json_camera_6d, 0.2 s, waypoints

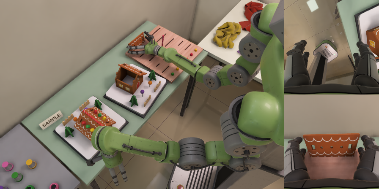R -30 -329 1501, -76 -42 50, 63 -64 44, 126, tips 18 -83 141, 18 83 141, -18 83 141, -18 -83 141. L -114 282 974, 0 56 83, -43 -75 51, 126, tips 18 74 147, 18 -74 147, -18 -74 147, -18 74 147. Base. Camera 1100, 0 -56 -83
{"right": {"position": [-0.030, -0.329, 1.501], "rotation": [-0.134, -0.646, -0.751, 0.634, -0.638, 0.437], "gripper": 0.126, "thumb": [0.018, -0.083, 0.141], "index": [0.018, 0.083, 0.141], "middle": [-0.018, 0.083, 0.141], "ring": [-0.018, -0.083, 0.141]}, "left": {"position": [-0.114, 0.282, 0.974], "rotation": [-0.904, 0.354, -0.241, -0.428, -0.748, 0.507], "gripper": 0.126, "thumb": [0.018, 0.074, 0.147], "index": [0.018, -0.074, 0.147], "middle": [-0.018, -0.074, 0.147], "ring": [-0.018, 0.074, 0.147]}, "base": [0.000, 0.000, 0.000]}

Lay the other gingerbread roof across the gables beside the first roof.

{"right": {"position": [-0.033, -0.331, 1.503], "rotation": [-0.142, -0.648, -0.748, 0.634, -0.640, 0.434], "gripper": 0.123, "thumb": [0.018, -0.074, 0.145], "index": [0.018, 0.074, 0.147], "middle": [-0.018, 0.073, 0.146], "ring": [-0.018, -0.072, 0.147]}, "left": {"position": [-0.114, 0.282, 0.974], "rotation": [-0.906, 0.348, -0.241, -0.423, -0.748, 0.512], "gripper": 0.126, "thumb": [0.018, 0.074, 0.147], "index": [0.018, -0.074, 0.147], "middle": [-0.018, -0.074, 0.147], "ring": [-0.018, 0.074, 0.147]}, "base": [0.000, -0.001, 0.000]}
